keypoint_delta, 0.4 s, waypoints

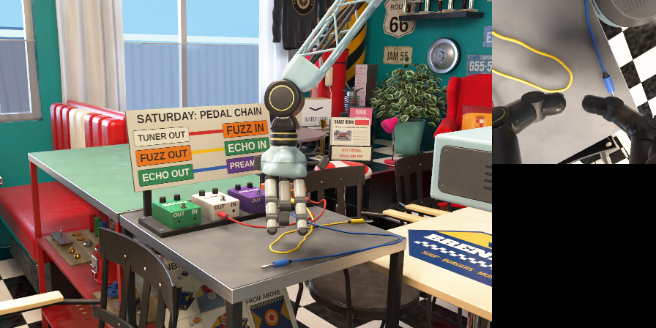R 84 366 1097, -1 99 -14, 1 -14 -99, 19, tips 0 -22 158, 30 125 157, 0 20 160, -30 125 157. Camera 436, 0 21 98, 100 -1 0

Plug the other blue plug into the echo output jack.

R495510422496499511523502516t500500500i500500500m500499500r500500500
